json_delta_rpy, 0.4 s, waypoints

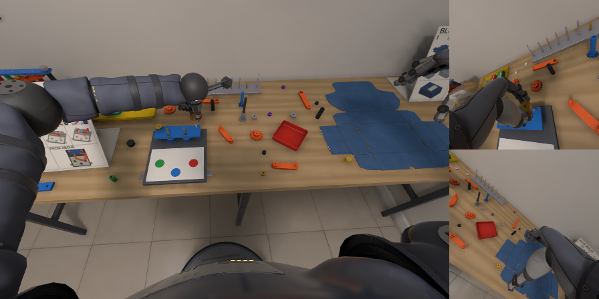R 379 -479 1128, 0 0 -100, 100 0 0, 96, tips 15 -12 123, 21 106 124, 4 106 125, -13 107 122, -28 104 102. L 614 31 909, 0 0 -100, -95 -30 0, 21, tips 15 -27 125, 24 -62 126, 7 -64 126, -10 -42 56, -22 -42 51. Base. Camera 121 -10 1396, 55 -8 -83, -14 -99 0

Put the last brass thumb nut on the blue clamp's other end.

{"right": {"position": {"x": -0.1, "y": 0.2, "z": 0.1}, "thumb": {"thumb_x": 0.0, "thumb_y": 0.1, "thumb_z": 0.0}}, "left": {"position": {"x": -0.7, "y": 1.4, "z": -6.3}, "rotation": {"roll": 0.0, "pitch": 0.0, "yaw": 0.1}, "grip": 0.06, "thumb": {"thumb_x": 0.3, "thumb_y": -10.4, "thumb_z": -2.2}, "index": {"index_x": -0.9, "index_y": 4.9, "index_z": -1.3}, "middle": {"middle_x": -0.2, "middle_y": 6.2, "middle_z": -2.3}, "ring": {"ring_x": 0.0, "ring_y": -1.0, "ring_z": 0.0}, "little": {"little_x": 0.7, "little_y": 0.8, "little_z": 0.8}}}
